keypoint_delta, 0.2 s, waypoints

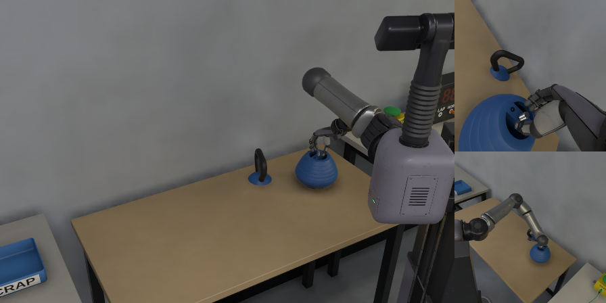R 345 983 1673, -12 99 -2, -74 -7 67, 29, tips 12 18 105, 18 60 106, 4 60 105, -10 61 102. Base. Camera 1899, 0 51 86, 100 -1 0

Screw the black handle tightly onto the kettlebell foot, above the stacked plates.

R499497500497500504504501497t501501500i499499500m500501500r500500500 B500500500
